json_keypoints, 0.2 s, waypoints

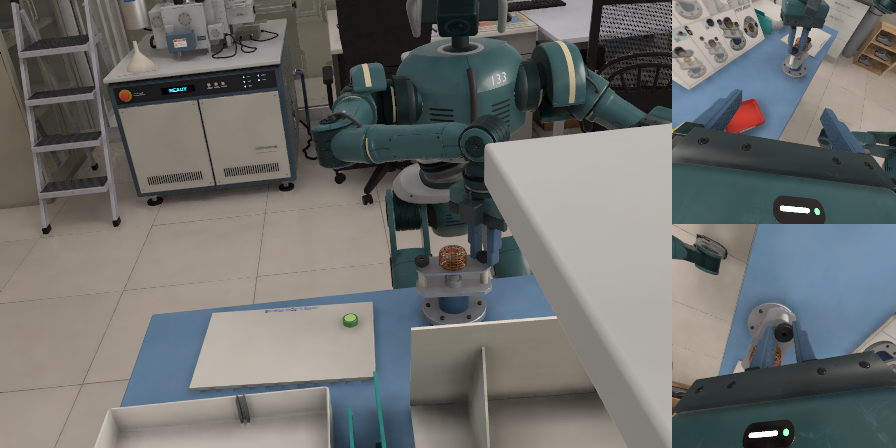R 545 -77 117, -1 1 -100, 79 61 0, 24. L 463 207 205, 32 -83 -46, -94 -34 -4, 110. Camera 1476 -317 719, -88 0 -48, 6 99 -10
{"right": {"points": [546.6, -77.3, 236.8, 527.8, -90.0, 117.0, 562.8, -63.1, 116.7]}, "left": {"points": [424.9, 305.8, 260.6, 402.1, 184.3, 202.7, 524.2, 228.8, 207.4]}}

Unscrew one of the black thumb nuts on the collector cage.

{"right": {"points": [547.0, -79.7, 237.8, 538.5, -97.2, 117.8, 553.5, -60.2, 117.9]}, "left": {"points": [425.0, 305.3, 260.7, 402.3, 183.9, 202.8, 524.3, 228.4, 207.5]}}
